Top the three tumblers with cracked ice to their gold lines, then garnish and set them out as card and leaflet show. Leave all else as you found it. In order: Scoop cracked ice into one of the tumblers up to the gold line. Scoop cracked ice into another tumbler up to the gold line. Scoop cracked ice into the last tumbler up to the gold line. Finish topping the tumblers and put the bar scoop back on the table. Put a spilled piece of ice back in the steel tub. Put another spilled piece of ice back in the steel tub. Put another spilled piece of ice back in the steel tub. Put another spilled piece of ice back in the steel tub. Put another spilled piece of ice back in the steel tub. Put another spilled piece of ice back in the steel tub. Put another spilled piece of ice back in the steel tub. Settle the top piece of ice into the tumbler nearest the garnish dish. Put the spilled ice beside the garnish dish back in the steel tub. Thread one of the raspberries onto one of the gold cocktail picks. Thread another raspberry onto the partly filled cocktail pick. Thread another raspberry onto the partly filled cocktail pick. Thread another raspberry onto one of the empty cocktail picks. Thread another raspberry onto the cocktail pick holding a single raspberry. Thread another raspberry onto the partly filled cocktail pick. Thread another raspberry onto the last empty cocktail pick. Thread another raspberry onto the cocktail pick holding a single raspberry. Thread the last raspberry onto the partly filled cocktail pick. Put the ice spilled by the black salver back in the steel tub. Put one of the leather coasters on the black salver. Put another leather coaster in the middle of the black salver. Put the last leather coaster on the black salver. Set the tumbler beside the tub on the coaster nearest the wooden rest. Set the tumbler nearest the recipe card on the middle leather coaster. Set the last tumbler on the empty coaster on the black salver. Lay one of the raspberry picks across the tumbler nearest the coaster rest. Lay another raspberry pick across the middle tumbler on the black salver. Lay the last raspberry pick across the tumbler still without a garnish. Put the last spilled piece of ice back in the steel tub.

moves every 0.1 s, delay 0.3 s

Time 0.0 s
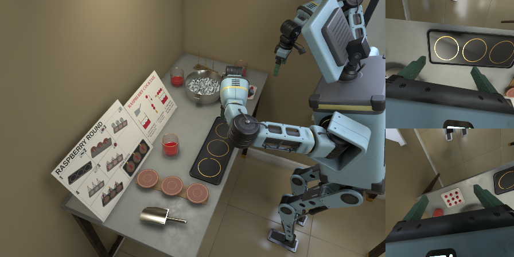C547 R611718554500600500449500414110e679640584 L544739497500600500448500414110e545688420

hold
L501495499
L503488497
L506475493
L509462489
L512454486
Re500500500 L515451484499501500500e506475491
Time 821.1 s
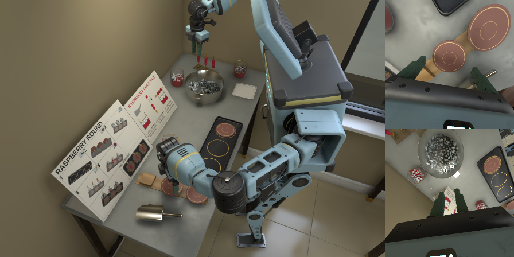C547 R505699557500600500567500426024e575624586 L479764415501600500537500407110e528686358

L499507500
L500503500
hold
hold
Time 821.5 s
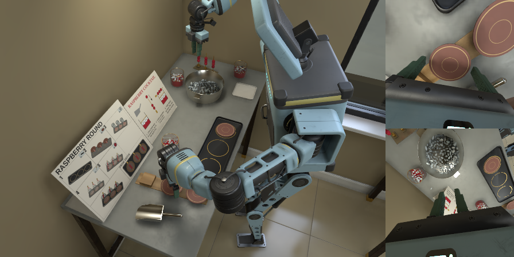C547 R504699557500600500567500426024e575624586 L480771415501600500537500407110e527690360

L500500500500500501493
hold
L500500500500500500493
hold
L500500500500500500493
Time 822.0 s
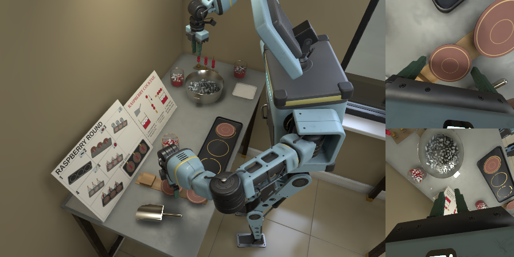C547 R505699557500600500567500426024e575624586 L480772415500600500537500407104e527690360

hold
hold
hold
L500496500
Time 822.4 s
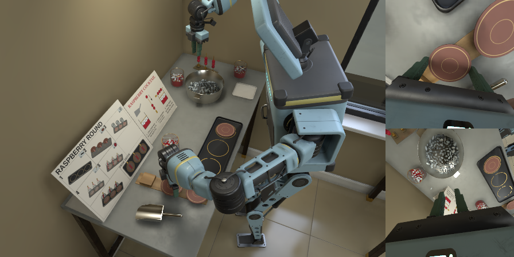C547 R505699557500600500567500426024e575624586 L480772415500600500537500407097e527690360

L501490501
L505483506
L511478513
L518476524500501500500
L526478533500502499500e494488508
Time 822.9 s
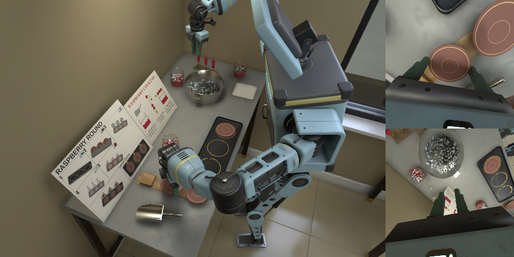C547 R504699557500600500567500426024e575624586 L480770415500600500537500407097e527689360

L532482538e491489513
L535486539500501500500
L536491540500502500500
L537495540
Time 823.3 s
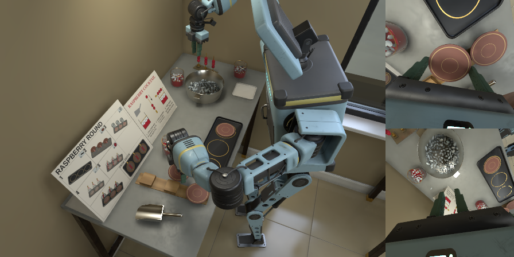C547 R505699557500600500567500426024e575624586 L489759427500600500535500406097e526685361

L539498540500502499500
L539499539e487500530
L539500538500502500500e488500534
L540499537500502500500e489502536
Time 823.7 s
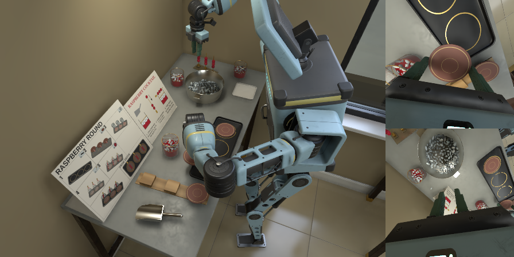C547 R505699557500600500567500426024e575624586 L505756445500600500534500406097e521683370

L539496536500502500500e491502538
L535495533e493501537
L526495525501501500500e495499529
L517497516e497500519
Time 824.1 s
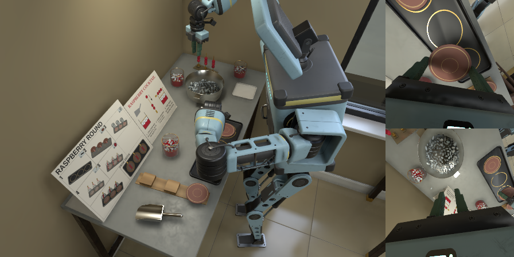C547 R505699557500600500567500426024e575624586 L523755462500600500531499405097e515684385

L508498507500501499500
L502498502
hold
hold
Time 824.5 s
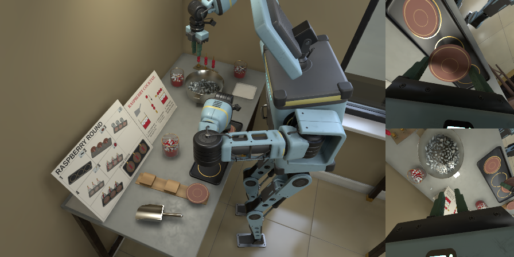C547 R505699557500600500567500426024e575625586 L533753472500600500529500404097e513684398

L499508500
L499517501
L499527501
L499533501
L499533501
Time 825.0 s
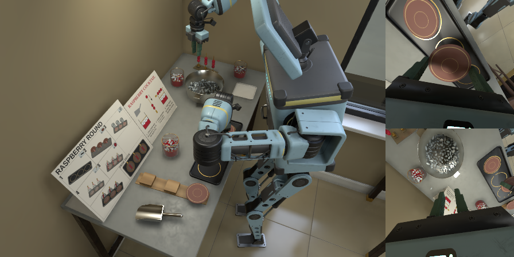C547 R505699557500600500567500426024e575624586 L533753472501600500529500404097e513684399

L500529500
L500522500
L500515500
L500509500
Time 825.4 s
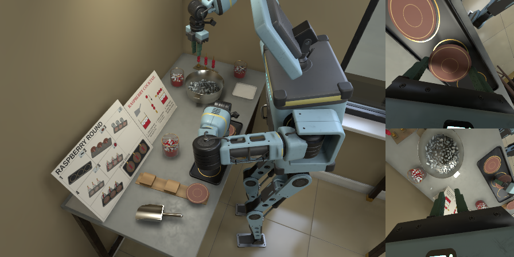C547 R504699557500600500567500426024e575624586 L533768472501600500529499404097e514693400

L500506500e500500501
hold
hold
hold
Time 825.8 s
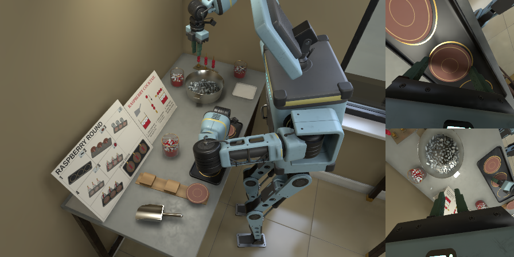C547 R505699557500600500567500426024e575624586 L533775472501600500529499404097e514698400

L500501500
L500502500
L500500500
hold
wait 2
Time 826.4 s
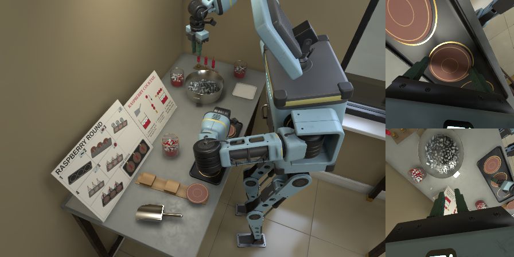C547 R505698557500600500567500426024e575624586 L533776472500600500529500404097e514697401

hold
hold
L500500500500500500513
hold
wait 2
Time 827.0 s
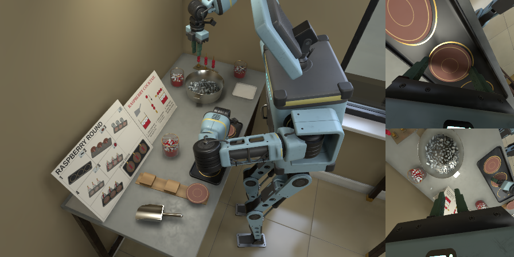C547 R505699557500600500567500426024e575624586 L533776472501600500529500404097e514697401

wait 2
L500495500
L500489499
L497483493
L494480485500499501500
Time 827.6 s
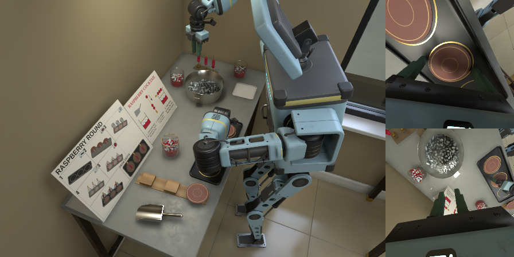C547 R505699557500600500567500426024e575624586 L533776472501600500529500404110e514697401

L489483472
L485488462500498500500
L483490456e510485453
L482491454500498500500e513484452
